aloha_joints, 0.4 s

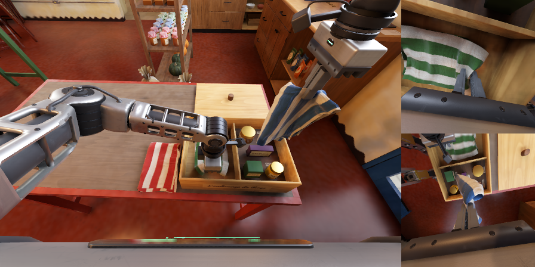R joints 124 58 -112 114 109 -89 -38, 390 -247 1118, 0 0 -100, 100 0 0, 3. L joints 69 8 -104 95 67 -76 1, 331 -36 835, 0 0 -100, -100 3 0, 13. Torso joints 477. Base. Head 0 54. Camera 113 0 1340, 58 0 -81, 0 -100 0
[1.210, 0.132, -1.818, 1.663, 1.174, -1.329, 0.020, 0.11, 2.168, 1.009, -1.963, 1.985, 1.901, -1.561, -0.662, 0.03, 0.477, 0.000, 0.000, 0.000, 0.000, 0.948]

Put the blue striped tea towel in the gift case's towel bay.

[1.203, 0.135, -1.825, 1.703, 1.156, -1.338, 0.060, 0.27, 2.168, 1.009, -1.962, 1.985, 1.901, -1.561, -0.663, 0.01, 0.477, 0.000, 0.000, 0.000, 0.001, 0.946]
